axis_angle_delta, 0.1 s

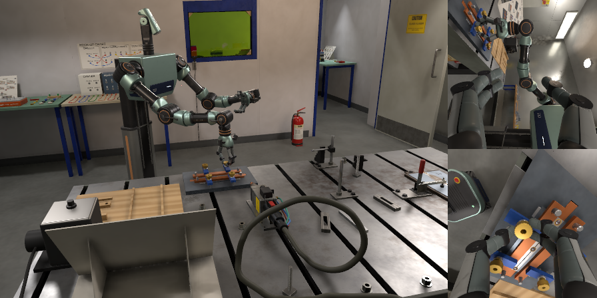R 639 -193 68, 0 0 -100, 96 -28 0, 20, tips 0 -19 145, 12 18 146, -12 18 146. L 546 144 295, -6 -100 -4, -7 -3 100, 64, tips 0 41 146, 12 -40 147, -12 -40 147. Base. Camera 1370 -1574 707, -44 83 -34, 89 46 -4

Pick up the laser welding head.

right position: 0.1 0.1 0.1; rotation: 0.00 0.00 -1.00 29.0; gripper: 0.4; thumb: 0.0 1.9 -0.9; index: 0.0 -1.6 -0.6; middle: 0.0 -1.5 -0.6
left position: 0.0 0.0 0.0; gripper: 6.4; thumb: 0.0 -0.1 0.0; index: 0.0 0.0 0.0; middle: 0.0 0.0 0.0
base: 0.0 0.0 0.0
